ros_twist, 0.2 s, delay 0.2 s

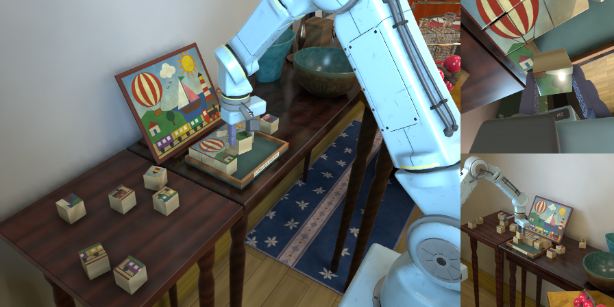R 546 -138 94, -1 1 -100, -31 -95 -1, 38. Base. Camera 104 513 595, 47 -68 -57, -82 -58 1

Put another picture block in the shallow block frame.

twist: {linear: {x: 0.002, y: -0.017, z: 0.000}, angular: {x: -0.03, y: -0.02, z: 0.25}}
gripper: {position: 0.000}
cmd_vel: {linear: {x: 0.000, y: 0.000}, angular: {z: 0.00}}
